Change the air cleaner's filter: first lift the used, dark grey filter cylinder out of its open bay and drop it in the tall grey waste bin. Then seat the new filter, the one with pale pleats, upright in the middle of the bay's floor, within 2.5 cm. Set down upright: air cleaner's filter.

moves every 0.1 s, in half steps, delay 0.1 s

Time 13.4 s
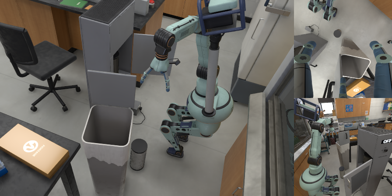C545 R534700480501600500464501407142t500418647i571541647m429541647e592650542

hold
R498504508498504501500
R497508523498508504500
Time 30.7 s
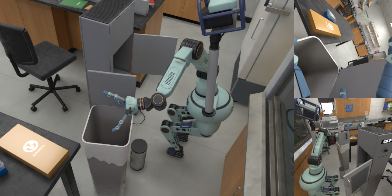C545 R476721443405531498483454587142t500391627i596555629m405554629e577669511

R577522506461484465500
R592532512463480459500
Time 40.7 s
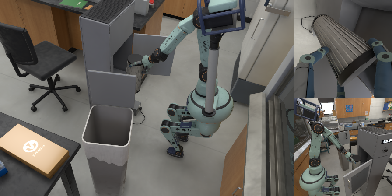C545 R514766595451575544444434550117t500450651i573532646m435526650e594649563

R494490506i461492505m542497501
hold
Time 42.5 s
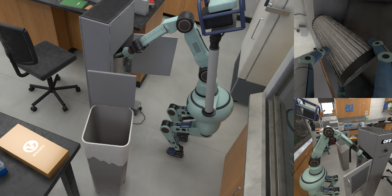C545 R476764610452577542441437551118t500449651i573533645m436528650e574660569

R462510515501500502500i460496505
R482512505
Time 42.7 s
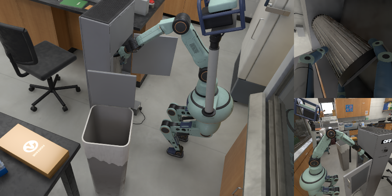C545 R471765613452577542441437551119t500448651i574533645m436529650e569664570

R494508501t500507500i463488506m536487502
R498504501
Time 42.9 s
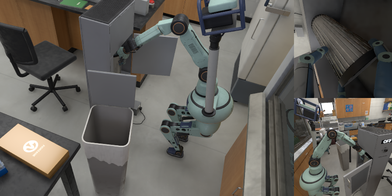C545 R469767613452577542442436550120t500448651i573533645m436530650e567666571

hold
Rm537489502
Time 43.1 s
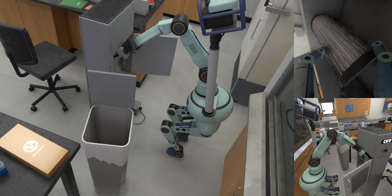C545 R469767613452577542442436550119t500449651i573533646m435527650e567666571

Rm538490502
Rm538491502
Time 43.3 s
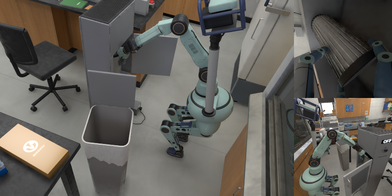C545 R469767613452577542442436550119t500449651i573532646m435527650e567666571

R500498500501500502500
hold
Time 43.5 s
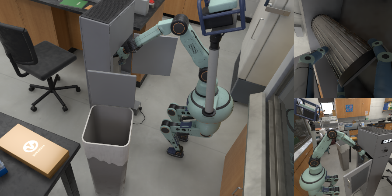C545 R469767613452577542442436550119t500449651i573532646m435527650e567666571

Rm539492502
hold
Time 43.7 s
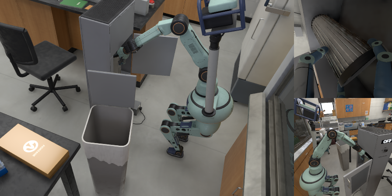C545 R469767613451576542442436550118t500449651i573532646m435527650e567666570

Rm539493502
hold
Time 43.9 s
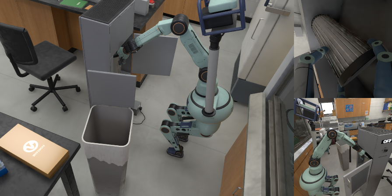C545 R469767613452576542442436550118t500449651i573532646m435527650e567666570

hold
hold
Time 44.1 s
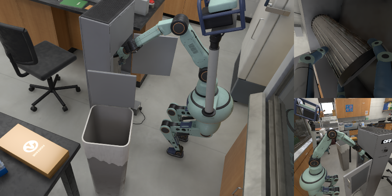C545 R469767613452576542442436550118t500449651i573532646m435527650e567666570

Rt500506500i466488505m538492502
R500500500500500500500t500503500i484495504m518497503
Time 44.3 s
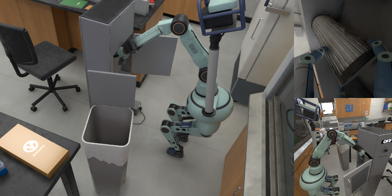C545 R469767613452576542442436550118t500449651i573531646m435527650e567666570

Rt500499500i500501500m499500500
Rt500498500i502502500m498501500
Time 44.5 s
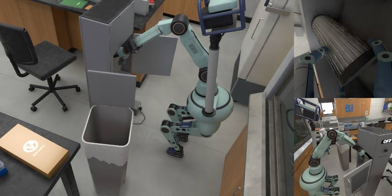C545 R469767613452577542442436550119t500448651i574531645m435527650e567666570

Rt500496501i503503500m496502499
Rt500482500i507509496m489511494
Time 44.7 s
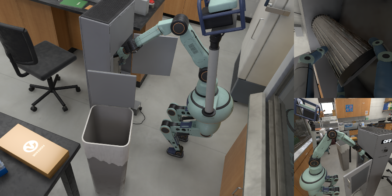C545 R469767613452577542442436550123t500447651i576532645m432527649e567666570

Rt500465491i516518486m478522484
Rt500454479i524523476m475523481
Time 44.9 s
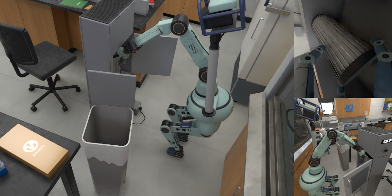C545 R469767613452577542442436550140t500435652i580537643m427533647e567666570

Rt500464479i522520476m482516485
Rt500479484i509510489m491508491
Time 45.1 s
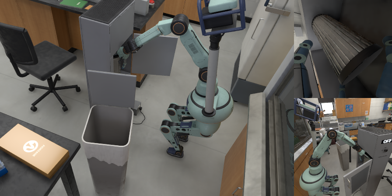C545 R469767613452576542442436550142t500404638i594552630m410549635e567666570

Ri499501500m497504496
Ri494497506
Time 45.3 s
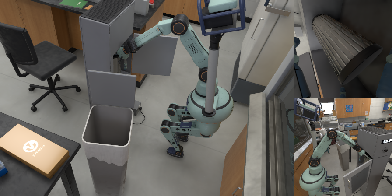C545 R469767613452576542442436550142t500392629i601558623m406553630e567666570

Ri497498502
R508502493
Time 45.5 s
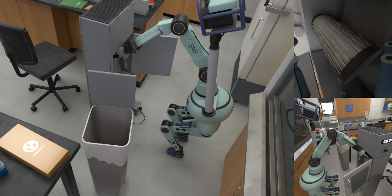C545 R469767613452576542442436550142t500391627i594555631m406554630e567666570

R519502485499500498500i502501497
R538500469
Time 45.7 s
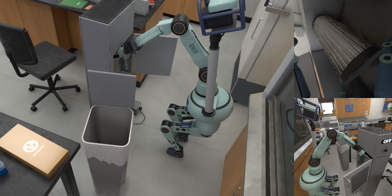C545 R470767612452577542442436550142t500391627i593554632m406554630e567666570

R559498450
R576488440
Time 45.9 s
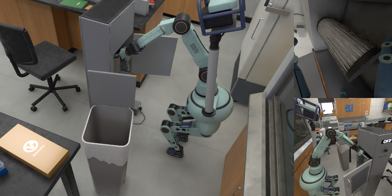C545 R475767608452577542442436550142t500391627i592553633m406554630e569664569

R589480438
R593470442
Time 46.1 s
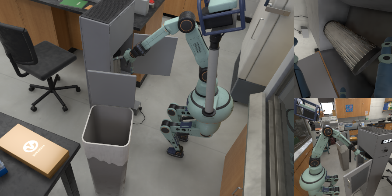C545 R484765601452577542442436550142t500391627i592553633m406554630e575659566

R593462449
R579464461
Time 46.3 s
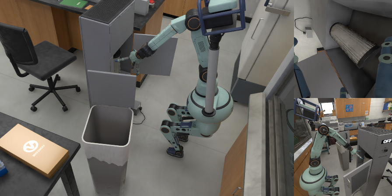C545 R495761594451577542442436550142t500391627i592553633m406554630e584653564

R559474473
R537484484
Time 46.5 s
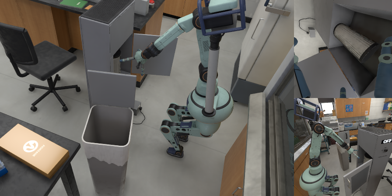C545 R503757591451577542442436550142t500391627i592553633m406554630e593649562

R516492491
R505498497
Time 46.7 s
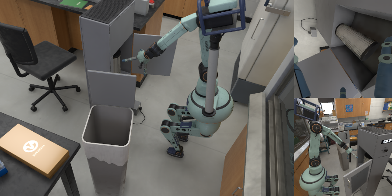C545 R506756589452577542442436550142t500391627i592553633m406554630e598647561

hold
hold
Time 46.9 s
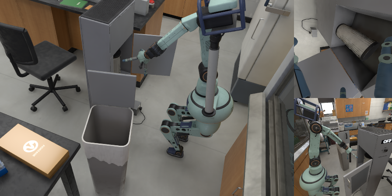C545 R506756589452577542441436550142t500391627i592553633m406554630e598647561

hold
hold
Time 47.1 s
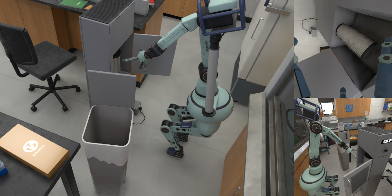C545 R506756589452577542441436550142t500391627i592553633m406554630e598647561

hold
hold
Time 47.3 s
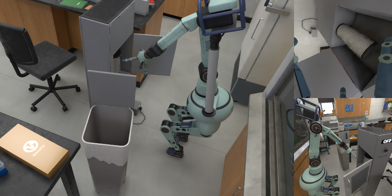C545 R506756589452577542441436550142t500391627i592553633m406554630e598647561

hold
hold
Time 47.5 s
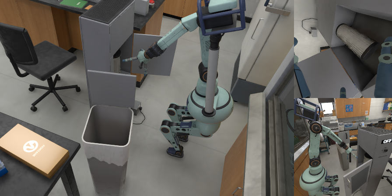C545 R506756589452577542441436550142t500391627i592553633m406554630e598647561

hold
hold
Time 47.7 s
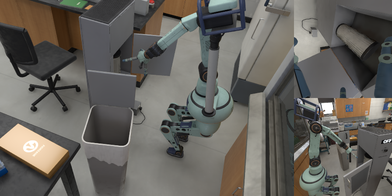C545 R506756589452577542441436550142t500391627i592553633m406554630e598647561

hold
hold
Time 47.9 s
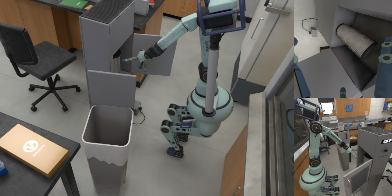C545 R506756589452577542441436550142t500391627i592553633m406554630e598647561

hold
hold
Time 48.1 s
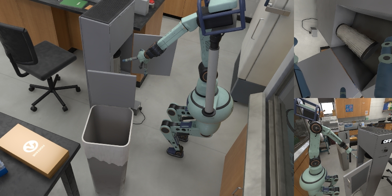C545 R506756589452577542441436550142t500391627i592553633m406554630e598647561

hold
hold
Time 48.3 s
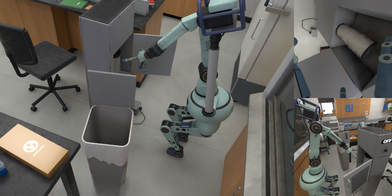C545 R506756589452577542441436550142t500391627i592553633m406554630e598647561

done
